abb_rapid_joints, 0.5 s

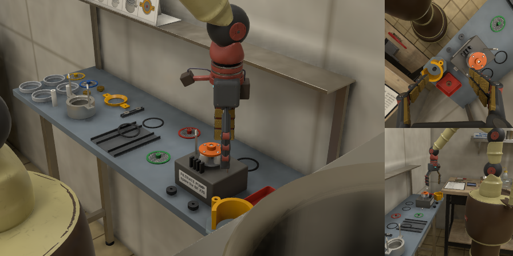R joints 37 2 34 102 1 42 27, 424 -290 168, 1 0 -100, 90 44 1, 108. Torso joints 265. Camera -467 -687 748, 78 41 -48, 47 -88 0
MoveAbsJ [36.7,2.5,33.7,101.6,0.7,41.6,26.9], vmax, fine, tool0;
g_MoveTo 107.7;
Set_torso [265.0];

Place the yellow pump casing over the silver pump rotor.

MoveAbsJ [45.1,6.2,37.5,101.7,0.4,34.5,16.1], vmax, fine, tool0;
